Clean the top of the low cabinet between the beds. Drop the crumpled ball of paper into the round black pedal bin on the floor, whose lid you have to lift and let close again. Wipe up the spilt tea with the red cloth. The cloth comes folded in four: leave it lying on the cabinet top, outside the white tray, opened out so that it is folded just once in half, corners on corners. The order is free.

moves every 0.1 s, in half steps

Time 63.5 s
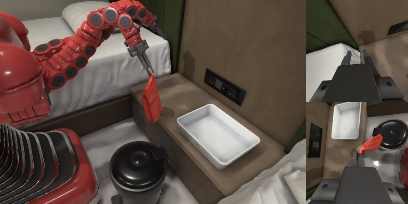C539 R499617441547586479419532450003e428583440 L517607535557568545543523412036e437583488

hold
hold
hold
hold
hold
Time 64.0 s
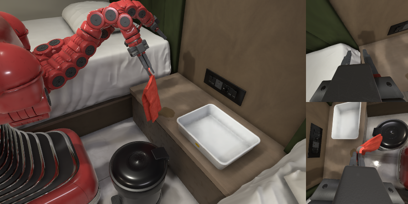C539 R499617441547586479419532450003e428583440 L517607535557568545543523412036e437583488

hold
hold
hold
hold
hold
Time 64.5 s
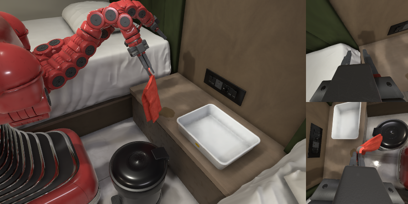C539 R499617441547586479419532450003e428583440 L517607535557568545543523412036e437583488

hold
hold
hold
hold
hold
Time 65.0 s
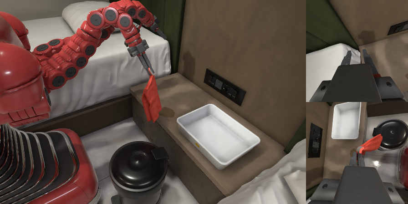C539 R499617441547586479419532450003e428583440 L517607535557568545543523412036e437583488

hold
hold
R492502487493500503500
R485504477487502505500
R479508468478502504500
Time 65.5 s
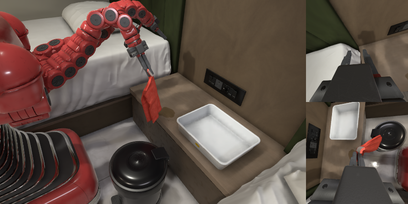C539 R497618439545586475419528449003e427583440 L517607535557568545543523412036e437583488

R478512465470502501500
R480528469468502504500
R486548475470502511500e500524514 Le500500500
R493570485480502518500
R499582494491502523500
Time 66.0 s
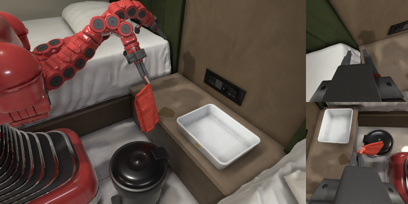C539 R495626434540581458417513446003e426587442 L517607535557568545543523412036e437583488

R505590503504502530500
R506594509514502535500e568512484 Le502498501
R510598517527504539500
R514600522536504543500e601508462 Le500498503
R517602527547504551500
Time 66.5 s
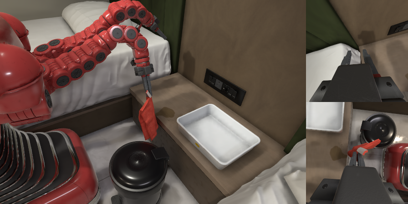C539 R497646437517593468414498449003e439589439 L517607535557568546543523412036e437583488

R519600528553504553500
R517598527545502540500e606528441 Le503500502
R519594526530502519500e567562464
R520594520515500503500e530584485 Le502500501
R520596517506500495500
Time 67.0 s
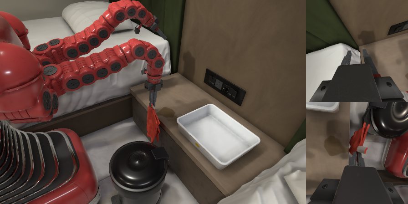C539 R501667442497599489414492449003e457595430 L517607535557568546543523412036e437583489

R521596512504500488500
R521592512502502484500
R514566508
hold
hold
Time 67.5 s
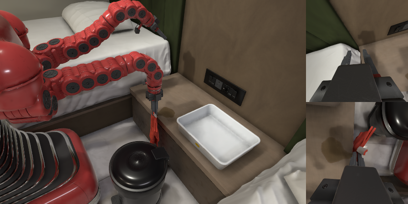C539 R504681444504599490414498450003e457604430 L517607535557568545543523412036e437583489

hold
hold
hold
hold
hold
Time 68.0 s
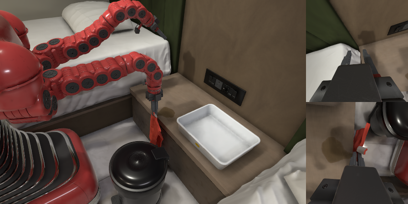C539 R504681444504599490414499450003e456605431 L517607535557568545543523412036e437583488

hold
hold
hold
hold
hold
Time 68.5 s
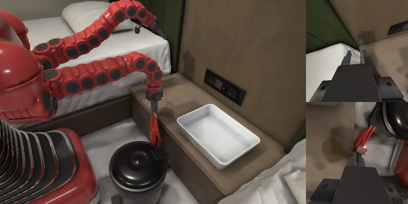C539 R504681444504599490414499450003e456605431 L517607535557568545543523412036e437583488

hold
hold
hold
hold
hold
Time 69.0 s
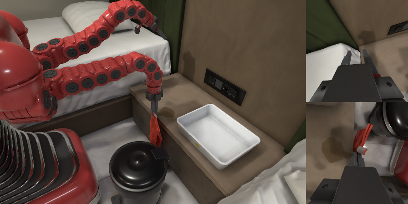C539 R504681444504599490414499450003e456605431 L517607535557568545543523412036e437583489

hold
hold
hold
hold
hold
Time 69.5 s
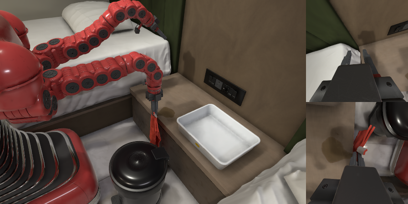C539 R504681444504599490414499450003e456605431 L517607535557568545543523412036e437583488

hold
Re501522496 Le500500503
Re500534493
Re506544492
Re508540489
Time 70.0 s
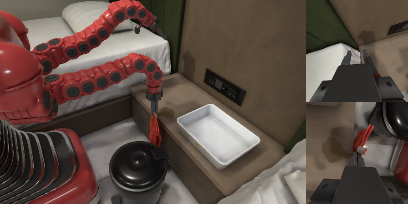C539 R504681444504599490414499450003e456609430 L517607535557568545543523412036e437583489

Re509534487
R502500501e512532484
R506504509504498498500e512532484
R515510520509500494500e509528484
R529502525518504488500e523542465
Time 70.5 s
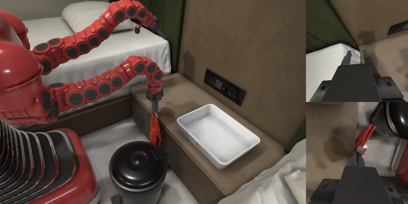C539 R505682446506600492414502449003e458615427 L517607535557568546543523412036e437583489

R522504518516502487500e534564436
R509506509514498488500e540574416
R493512503511494491500e536564415
R490512503511494491500e528548427
R496508502513496492500e522534435
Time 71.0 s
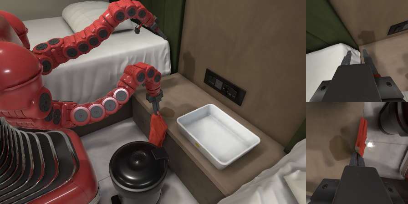C539 R507684448515599502415514449003e464627413 L517607535557568546543523412036e437583489

R500506503513496489500e521530443
R504504505514498488500
R502504504514498488500
R504504505515498489500
R505502503515498489500
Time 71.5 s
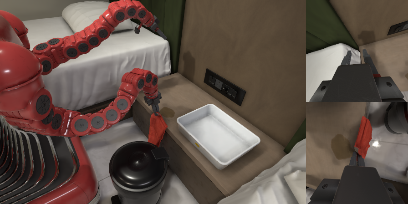C539 R508685449523597511417525450003e467631402 L517607535557568546543523412036e437583489

R509502509514498490500
R519502518e507520497
R530502531505500496500e501518533
R540502543e497514562
R546502543
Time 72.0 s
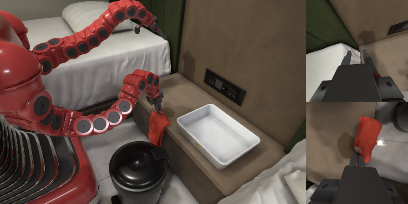C539 R512685454525595516418530451003e469634403 L517607535557568546543523412036e437583489

R553502523
R556502501501498496500
R562504478
R562502468502500494500
R556502476502500494500
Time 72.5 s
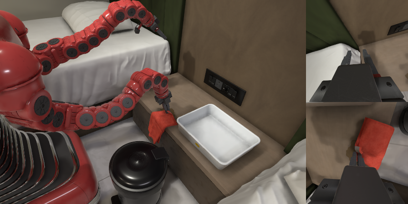C539 R524685454526595517419531451003e470632410 L517607535557568546543523412036e437583489

R546502494502500494500
R529502525502500494500e493488541
R514502549503500492500e481488555
R501502567503500492500
R502502570504500491500
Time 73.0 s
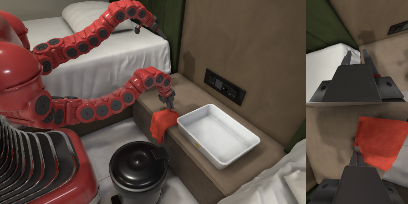C539 R529685460530594518420535452003e470629416 L518607535557568546543523412036e437583489

R519502546504500491500
R541500522507498490500
R562500500508498489500
R565500495508500486500 L500498497
R554500514508500486500
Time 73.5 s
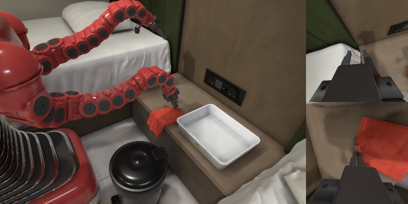C539 R537684464536591522422542453003e471627421 L517607535557568546543523412036e437583489

R537500541509500484500
R520500561508500486500 L500498500
R518500564508500486500
R527494544508498486500
R536480516507498487500
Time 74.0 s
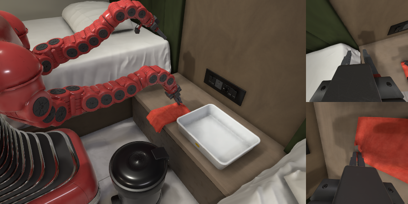C539 R543684473543586526426551455003e471624427 L517607535557568546543523412036e437583489

R523446492505498493500 L500496497
R503408478500500500500 L500496497
R484382474497500505500
R473372473493500510500
R468370470493500510500
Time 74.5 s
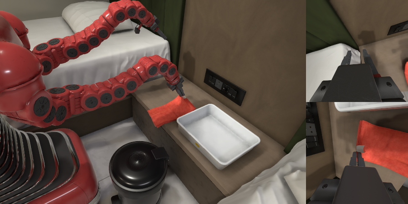C539 R543665469543586526426550455003e472617425 L518607535557568545543523412036e437583489

R460370467492500511500
R449372458492500511500e478404504
R437378450493500513500e463396508
R420388443492500514500e444398502
R409398438492502514500e440414499
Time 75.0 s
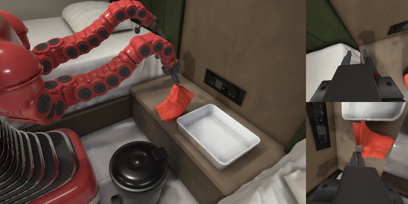C539 R532641460537590523423544453003e467599425 L517607535557568545543523412036e437583489

R403404436490502515500e443424501
R402404435486504512500e430414512
R403404433470510501500
R400410434455516487500
R395428430441520480500
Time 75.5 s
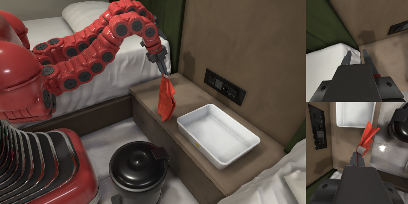C539 R513622447538592506421536451003e450584429 L518607535557568545543523412036e437583489

R390448427432522478500
R393476423423518484500
R401494429422516489500
R430500450442510495500
R461498472
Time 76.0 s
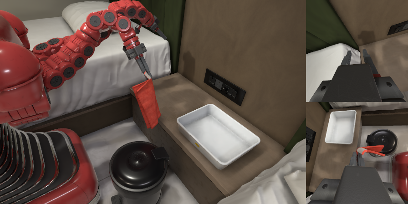C539 R495618435546581462418521446003e426585441 L517607535557568545543523412036e437583489

R484498488486502500500
hold
R497498498
hold
hold
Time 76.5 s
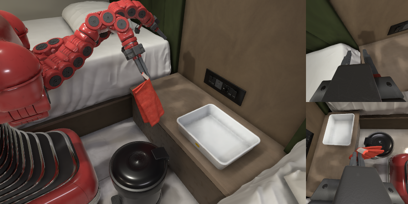C539 R494618434545579459418519446003e424586443 L517607535557568545543523412036e437583489

hold
hold
hold
hold
hold
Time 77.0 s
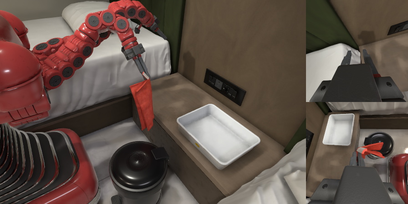C539 R494618434545579459418519446003e424586443 L517607535557568545543523412036e437583489

hold
hold
hold
hold
hold
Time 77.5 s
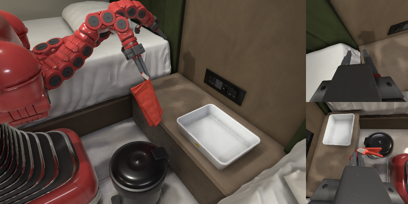C539 R494618434545579459418519446003e424586443 L517607535557568545543523412036e437583489

hold
hold
hold
hold
hold
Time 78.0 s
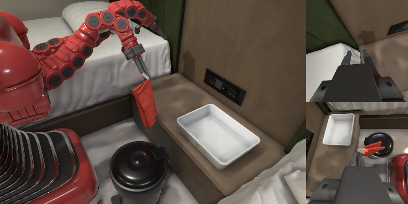C539 R494618434545579459418519446003e424586443 L517607535557568545543523412036e437583489

hold
hold
hold
hold
hold
